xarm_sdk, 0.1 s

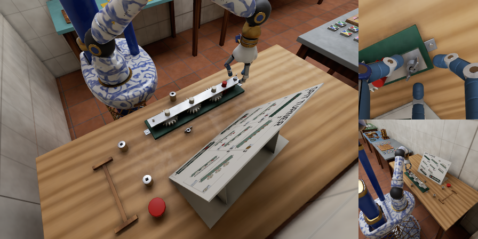R 402 452 916, 0 0 -100, 81 59 0, 48, tips 0 -32 147, 28 16 147, -28 16 146. Base. Camera 773 -45 1423, -51 26 -82, 52 85 -5
arm.set_servo_cartesian([401.7, 452.2, 916.4, -180.0, -0.3, 126.2])
arm.set_gripper_position(290)
arm.move_thumb(0.0, -31.9, 146.8)
arm.move_index(28.1, 16.0, 146.7)
arm.move_middle(-28.0, 16.2, 146.1)
base.move(0.0, 0.0, 0.0)

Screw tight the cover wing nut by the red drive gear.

arm.set_servo_cartesian([407.0, 466.3, 916.3, -180.1, -0.3, 126.2])
arm.move_thumb(0.0, -32.3, 146.6)
arm.move_index(27.9, 15.7, 146.8)
arm.move_middle(-28.4, 16.3, 146.2)
